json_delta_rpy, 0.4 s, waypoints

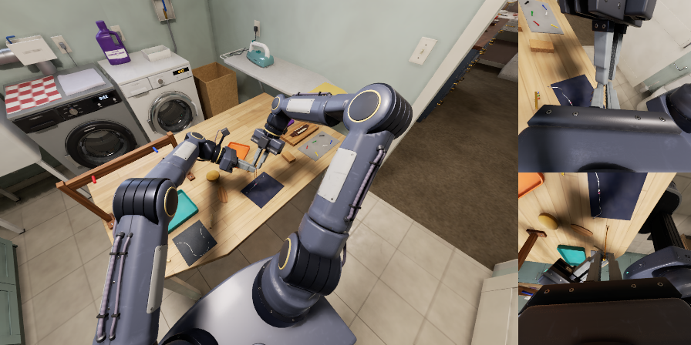R 426 -314 187, -7 56 -83, -94 -32 -13, 12. L 430 -294 172, -57 -68 -47, -82 44 36, 4. Camera 35 -47 717, 51 -37 -78, -58 -82 0

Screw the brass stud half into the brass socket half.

{"right": {"position": {"x": -0.1, "y": -0.4, "z": 0.1}, "rotation": {"roll": 0.1, "pitch": 0.1, "yaw": 0.0}, "grip": 0.09}, "left": {"grip": 0.00}}
